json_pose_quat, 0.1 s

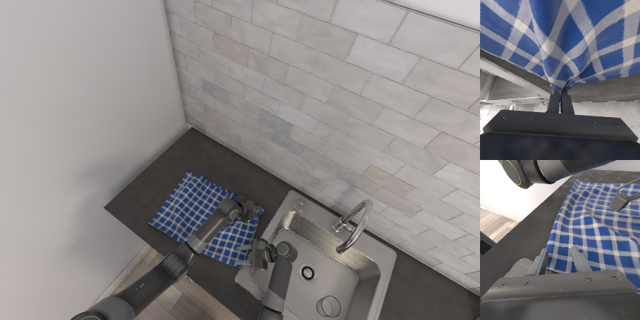R 549 66 198, -42 72 -56, 87 50 0, 47. L 759 116 203, 60 -35 -72, 50 87 0, 3. Camera 313 -25 1267, 49 28 -83, 56 -83 6
{"right": {"position": [0.549, 0.066, 0.198], "rotation": [0.407, -0.441, -0.765, -0.235], "gripper": 0.047}, "left": {"position": [0.759, 0.116, 0.203], "rotation": [0.359, 0.239, 0.897, -0.097], "gripper": 0.003}}

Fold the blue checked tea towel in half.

{"right": {"position": [0.549, 0.066, 0.188], "rotation": [0.405, -0.442, -0.765, -0.235]}, "left": {"position": [0.754, 0.115, 0.204], "gripper": 0.004}}
